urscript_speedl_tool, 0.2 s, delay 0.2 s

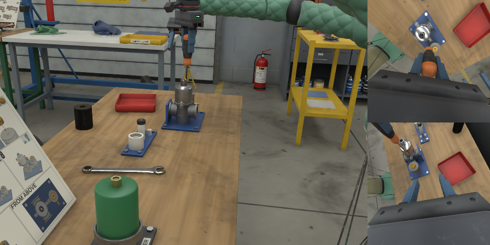R -18 241 1415, -19 75 -63, -96 0 29, 50. L 19 211 1230, 0 100 0, -49 0 87, 29. Camera 467, 1 36 93, 100 -2 0

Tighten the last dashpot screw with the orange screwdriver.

speedl(in_tool([0.001, 0.000, 0.001, 0.00, 0.00, 0.00]), a=5) # right
rq_move(139) # right
speedl(in_tool([0.004, -0.012, 0.005, 0.00, 0.00, 2.20]), a=5) # left
rq_move(255) # left
